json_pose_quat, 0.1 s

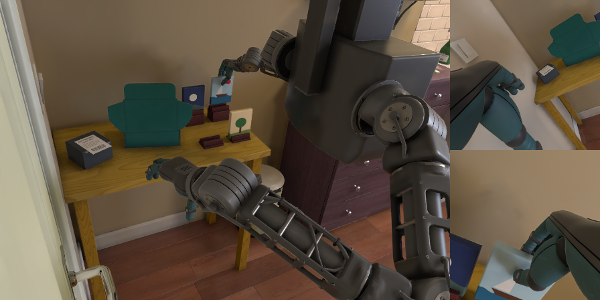R 47 -682 202, 22 -33 -92, 1 -94 34, 11, tips 16 31 124, 21 57 125, 5 57 125, -12 60 121. L 457 90 272, 13 -38 -91, -31 86 -41, 96, tips 15 12 123, 21 -106 124, 4 -106 125, -13 -107 122. Base. Camera 599 653 752, -34 -77 -53, -93 37 7
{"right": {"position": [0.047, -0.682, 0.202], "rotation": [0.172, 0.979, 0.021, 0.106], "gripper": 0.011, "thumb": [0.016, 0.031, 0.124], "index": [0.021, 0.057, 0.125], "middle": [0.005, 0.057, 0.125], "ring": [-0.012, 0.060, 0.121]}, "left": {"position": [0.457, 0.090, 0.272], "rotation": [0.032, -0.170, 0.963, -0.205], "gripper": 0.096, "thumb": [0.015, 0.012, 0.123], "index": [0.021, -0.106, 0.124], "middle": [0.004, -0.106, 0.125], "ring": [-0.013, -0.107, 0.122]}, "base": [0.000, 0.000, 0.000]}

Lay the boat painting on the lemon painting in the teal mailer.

{"right": {"position": [0.072, -0.659, 0.201], "rotation": [0.132, 0.987, 0.056, 0.077], "gripper": 0.000, "thumb": [0.017, 0.050, 0.118], "index": [0.020, 0.047, 0.121], "middle": [0.005, 0.052, 0.122], "ring": [-0.012, 0.059, 0.121]}, "left": {"position": [0.457, 0.090, 0.273]}}
